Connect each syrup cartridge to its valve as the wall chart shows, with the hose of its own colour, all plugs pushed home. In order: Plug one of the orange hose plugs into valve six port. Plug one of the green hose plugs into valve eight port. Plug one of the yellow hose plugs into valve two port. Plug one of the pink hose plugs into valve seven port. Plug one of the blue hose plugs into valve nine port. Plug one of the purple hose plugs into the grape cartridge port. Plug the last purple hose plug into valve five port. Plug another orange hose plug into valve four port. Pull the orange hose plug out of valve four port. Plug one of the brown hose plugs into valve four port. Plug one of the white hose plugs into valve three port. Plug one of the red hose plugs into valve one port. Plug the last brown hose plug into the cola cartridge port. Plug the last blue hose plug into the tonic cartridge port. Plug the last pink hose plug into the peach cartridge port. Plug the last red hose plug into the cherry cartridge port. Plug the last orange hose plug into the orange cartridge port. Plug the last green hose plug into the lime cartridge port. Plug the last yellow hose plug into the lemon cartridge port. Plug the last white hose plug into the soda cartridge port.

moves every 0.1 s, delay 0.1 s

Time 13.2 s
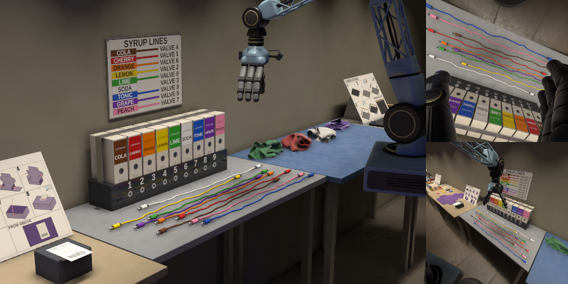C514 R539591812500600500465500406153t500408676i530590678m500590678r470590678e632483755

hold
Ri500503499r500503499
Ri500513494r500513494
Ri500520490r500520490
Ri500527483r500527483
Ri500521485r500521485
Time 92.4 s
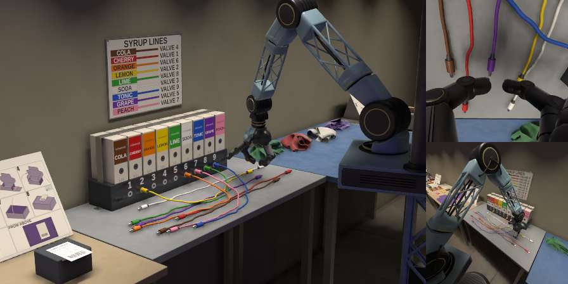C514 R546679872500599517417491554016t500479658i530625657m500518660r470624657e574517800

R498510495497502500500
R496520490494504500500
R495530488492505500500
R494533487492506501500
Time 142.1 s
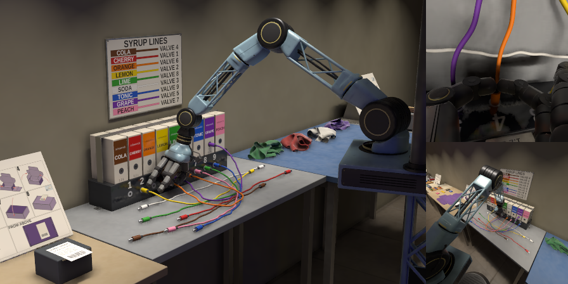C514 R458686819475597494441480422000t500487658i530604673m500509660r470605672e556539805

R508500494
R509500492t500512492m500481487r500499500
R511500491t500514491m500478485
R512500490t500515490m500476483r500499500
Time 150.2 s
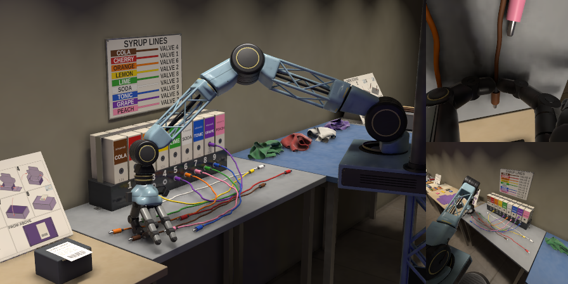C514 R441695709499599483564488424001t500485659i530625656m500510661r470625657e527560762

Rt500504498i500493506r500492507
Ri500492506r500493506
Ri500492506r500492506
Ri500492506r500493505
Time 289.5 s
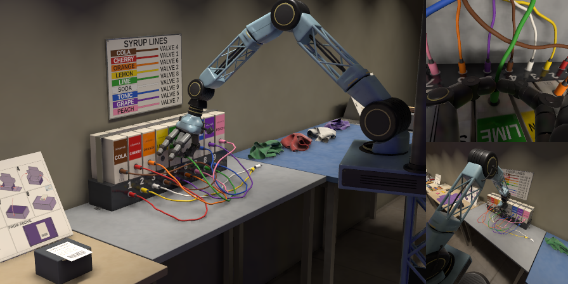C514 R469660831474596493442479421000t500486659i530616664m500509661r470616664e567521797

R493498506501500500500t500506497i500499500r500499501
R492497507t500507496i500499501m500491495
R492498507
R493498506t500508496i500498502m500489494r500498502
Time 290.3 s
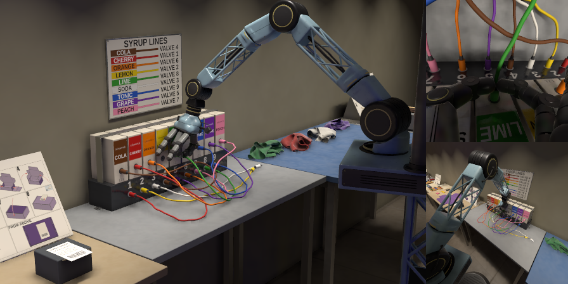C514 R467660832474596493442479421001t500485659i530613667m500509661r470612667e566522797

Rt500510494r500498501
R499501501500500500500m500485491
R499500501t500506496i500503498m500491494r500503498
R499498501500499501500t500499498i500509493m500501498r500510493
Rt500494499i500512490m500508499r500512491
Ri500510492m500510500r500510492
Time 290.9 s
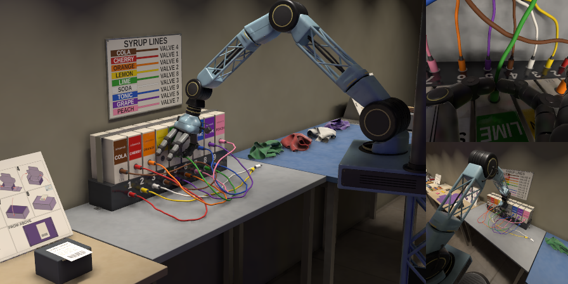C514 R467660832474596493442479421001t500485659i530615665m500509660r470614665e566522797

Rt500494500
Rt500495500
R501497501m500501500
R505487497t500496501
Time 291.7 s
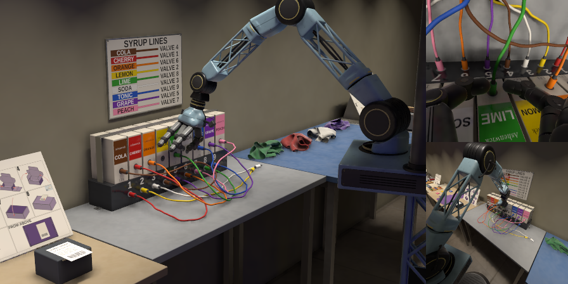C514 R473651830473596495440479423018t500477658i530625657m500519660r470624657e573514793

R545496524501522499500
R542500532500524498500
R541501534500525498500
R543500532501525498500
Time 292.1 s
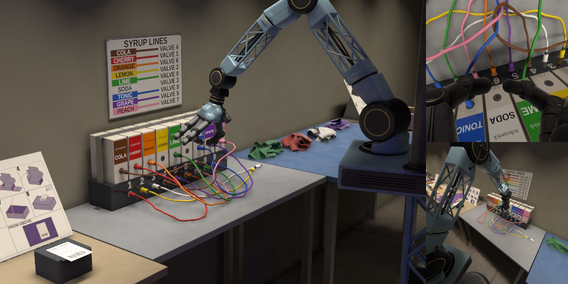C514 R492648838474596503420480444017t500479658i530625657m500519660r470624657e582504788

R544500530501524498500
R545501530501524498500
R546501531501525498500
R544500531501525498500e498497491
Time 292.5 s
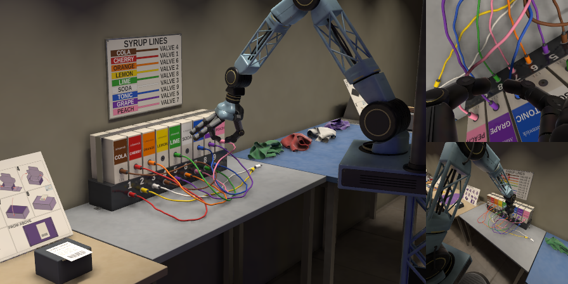C514 R511648851478597512405482476017t500479658i530625657m500519660r470624657e586501785

R542500531500524498500e495500493
R540501533500524497500e493503497
R539501535500524497500e492505501
R537501537500525498500
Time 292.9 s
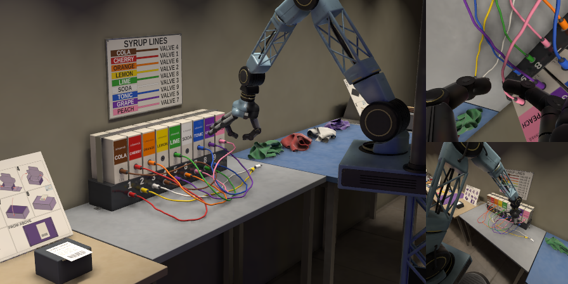C514 R529649865486597519402484512017t500479658i530625657m500519660r470624657e585501783

R535502538500525498500
R534508537500524498500
R531518534500524498500
R525535528500522498500
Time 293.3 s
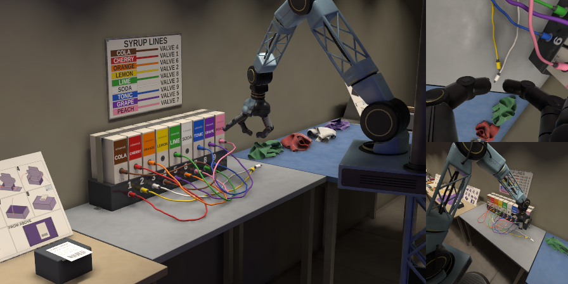C514 R545650880495598521412486546017t500479658i530625657m500519660r470624657e581505787

R516550523500519498500
R499555523500514499500
R484550526501510500500
R477536524501505500500
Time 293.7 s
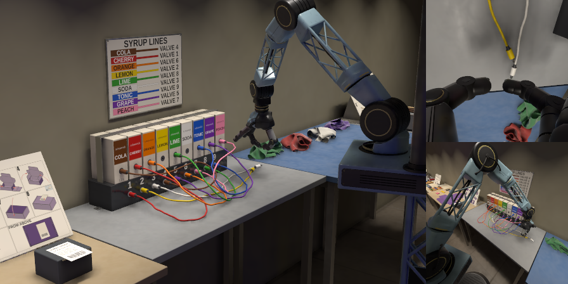C514 R552668892504598520429488569017t500479658i530625657m500519660r470624657e570519798

R478522519
R486509510e489515504
Re495505499
hold
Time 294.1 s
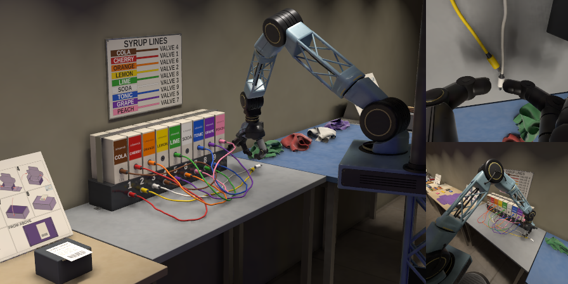C514 R544679900505598520432489573017t500479658i530625657m500519660r470624657e562532804

hold
R500509499500501500500t500498500m500502500
R500519498500502500500t500495500m500505500
R500528497500503500500t500493500m500507500
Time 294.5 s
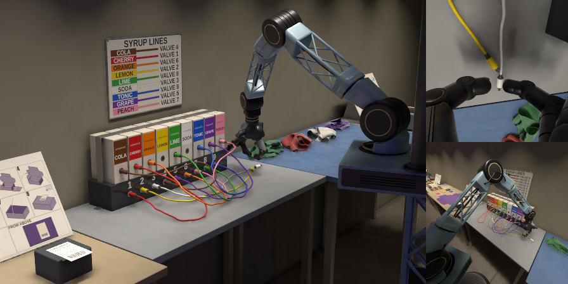C514 R544680900505598521432488573017t500479658i530625657m500519660r470624657e561533804

R500531497500503500500
R500525498
R500514499
R501505500
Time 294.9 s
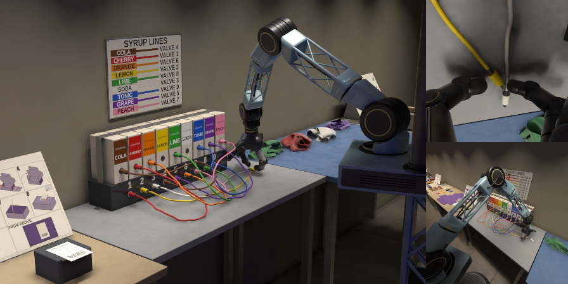C514 R544692899506598520435488575030t500473658i530625657m500526660r470624657e558540807

hold
R500500500
hold
hold
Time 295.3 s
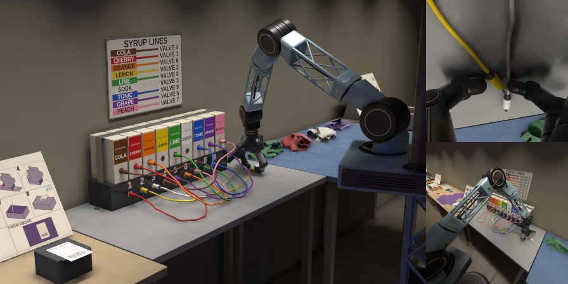C514 R544693899506598520435488575031t500472658i530625657m500526660r470624657e558541808

hold
R500502500
R500503500
R500503500
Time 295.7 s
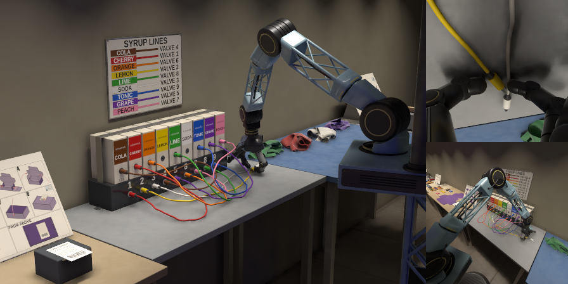C514 R544693899505598520435488575031t500472658i530625657m500526660r470624657e558541808

Rt500505500m500497500
Rt500506500m500495500
Rt500506500
Rm500495500
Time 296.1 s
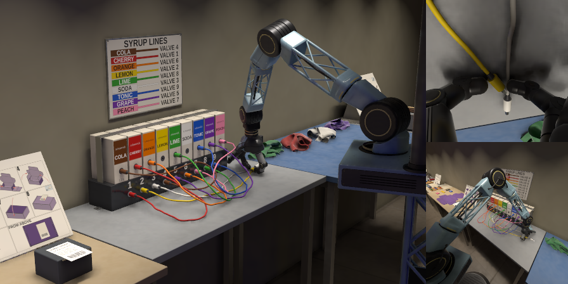C514 R544694899505598521435488575026t500475658i530625657m500524660r470624657e558541808

Rm500495500
Rt500502500m500495500
Rt500503500m500495500
Rt500504500m500495500
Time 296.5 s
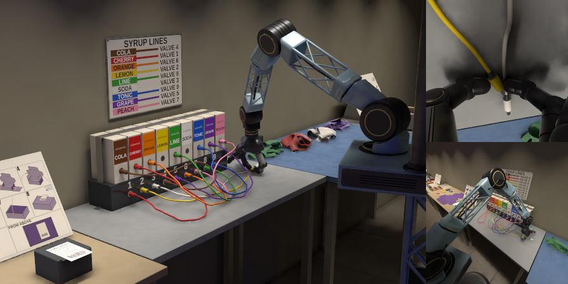C514 R544694899505598521435488575018t500478658i530625657m500519660r470624657e558541808

Rt500498500m500495500
R500502500t500500499m500498499
Rt500503498i500496503m500496498r500496503
Ri500493506m500495498r500493506
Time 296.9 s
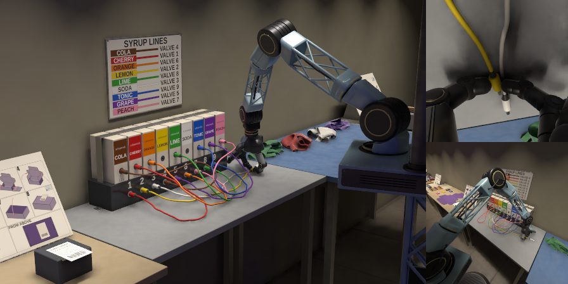C514 R544694899505598521435488575014t500479658i530625657m500516660r470624657e558541808

Ri500493506r500492506
Rt500503499i500492506m500494498r500492506
Rt500503499i500492506r500492506
R500502499i500492506r500492505
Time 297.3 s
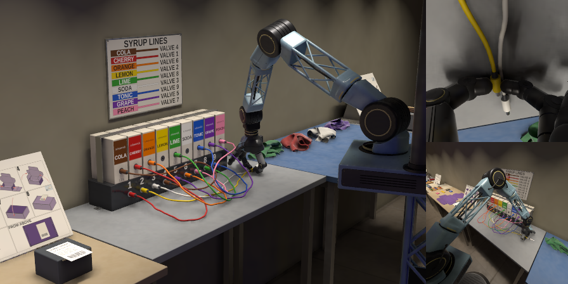C514 R544694899505598521435488575011t500481657i530617664m500515659r470616664e558541809

Rt500503499i500492505r500492505
Ri500492505r500492505
Rt500503499i500492505r500492505
Ri500492504r500492505
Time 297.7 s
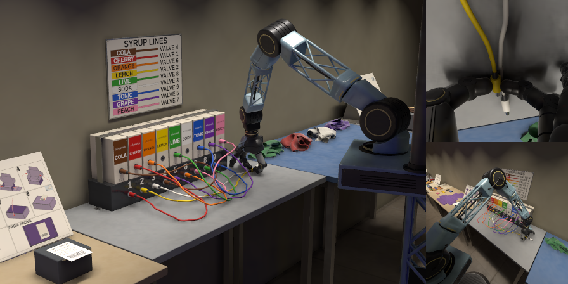C514 R544694899505598521435488575011t500482657i530607670m500515659r470606670e558541809

Ri500494503r500493504
Rm500494498
Ri500493503
Rt500504499
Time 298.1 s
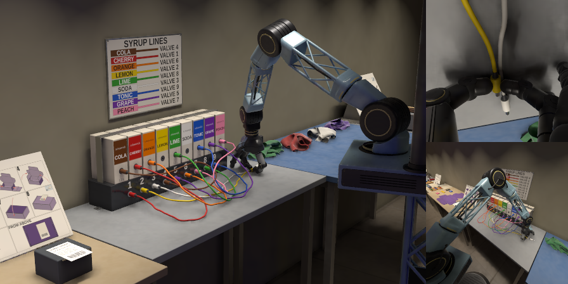C514 R544694899505598521435487575010t500482657i530603672m500515659r470598675e558541809

Ri500493504r500499500
R500500500500500500500i500493504
R501497499r500499500
R503493497i500495502r500499500
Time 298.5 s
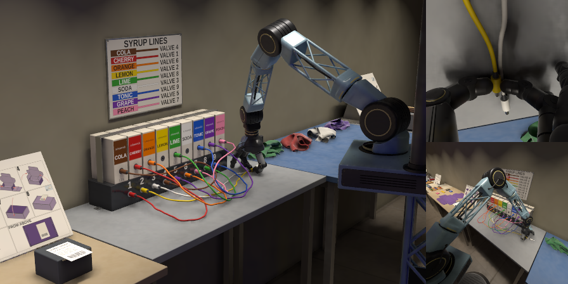C514 R544694899504598521435487575010t500482657i530601674m500515659r470596676e558541809

R508487491499497500500m500494497
R513482486499493502500t500504498i500498500m500494497r500499500
R514485486499490504500
R511494488498488504500
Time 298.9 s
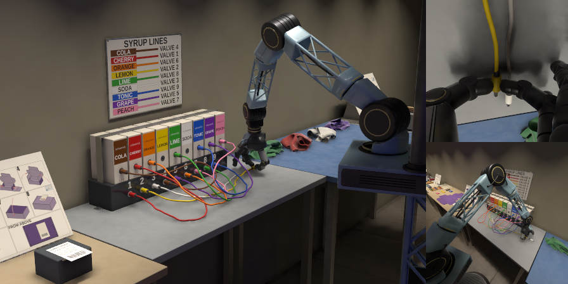C514 R546689895502598521432486572009t500482657i530595676m500514659r470595676e563534808

R504507491497488504500
R500516494498489505500
R499517498499492504500
R499512500
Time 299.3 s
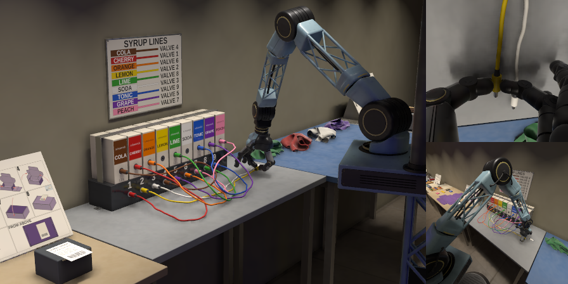C514 R549691891493598518421483559009t500483657i530594676m500514659r470594676e576529815

hold
R500502499
hold
hold
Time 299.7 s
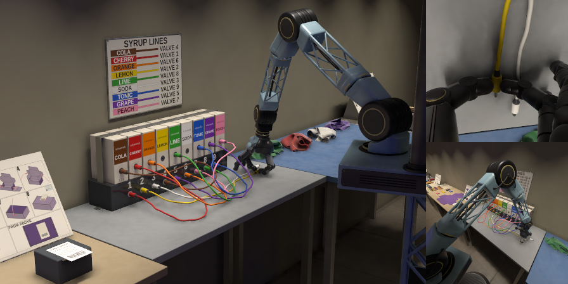C514 R549694891491598518420482557009t500483657i530594676m500514659r470594676e578530819

R500500500t500503499m500494498
Rt500501499m500498499
Rt500499500m500501500
R500499500
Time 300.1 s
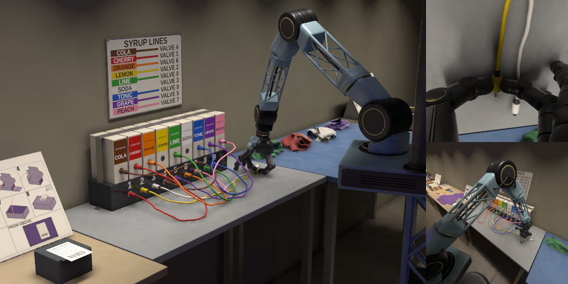C514 R549694891491598518420482557009t500483657i530594676m500514659r470594676e578530819

Rt500499500m500501500
Rt500498500m500501500
Rt500497500i500504498m500503500r500504498
Rt500494500i500510495m500507500r500510495
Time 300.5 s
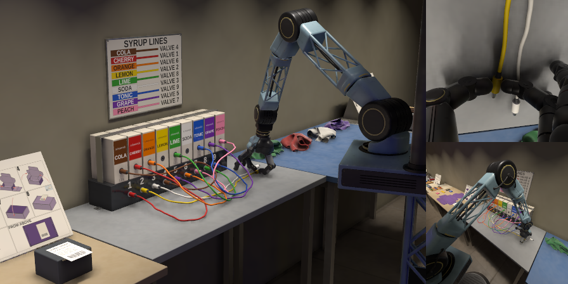C514 R549694891491598518420482557012t500481657i530594676m500516659r470594676e578530819

Rt500491500i500515492m500510500r500519489
R500499499t500500501i500520488m500500501r500520488
R502492496500501499500r500517489
R502486492500502498500i500511492r500512492
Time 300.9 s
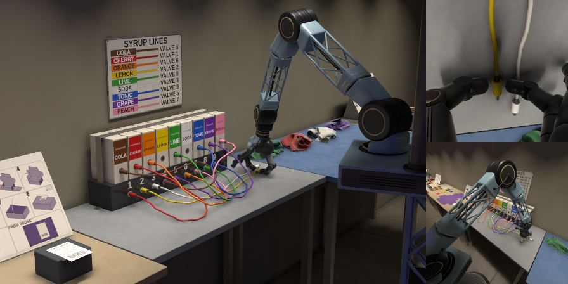C514 R549693891491598518420482557023t500476658i530613666m500522660r470615665e578530819

R496493489499505496500i500508494r500507494
R490507489499507494500t500501500i500506495
R490513494499505495500i500504497r500503497
R495509499r500503497
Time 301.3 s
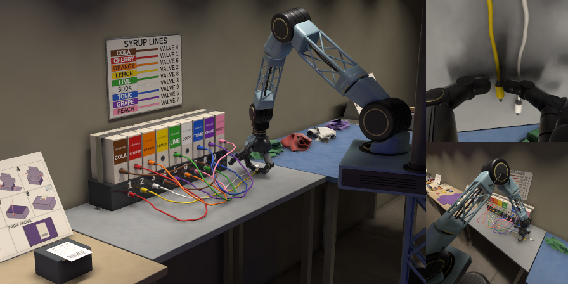C514 R547693887498599517423488563017t500479658i530623658m500519660r470620661e570530811

R501504501r500503497
Rr500503497
Rr500503497
Ri500501500r500503497
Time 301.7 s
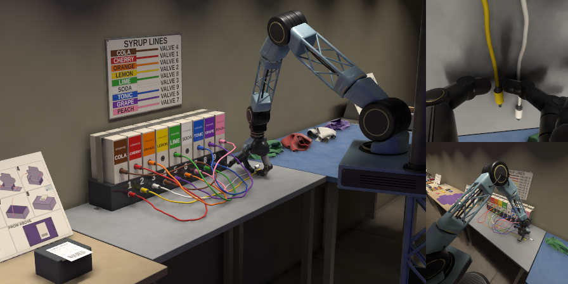C514 R546694887499599517424488564016t500479658i530624657m500519660r470619662e567532811

hold
R500501499500496500500r500503497
R501502499500491500500r500503497
R502502500500488500500
